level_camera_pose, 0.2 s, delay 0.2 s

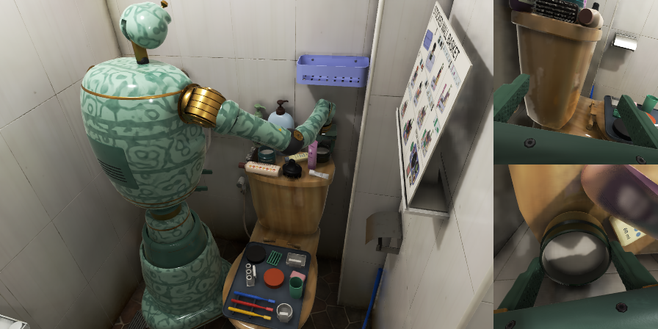R 263 869 1249, 2 99 15, -99 0 13, 77. L -254 988 1226, 99 0 -11, -11 1 -99, 106. Base. Camera 1228, -4 60 80, 100 7 0
R566717562502599515401500513077 L437747556599500489489501401106 B500500500

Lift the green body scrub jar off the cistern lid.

R566715562502599515401500513067
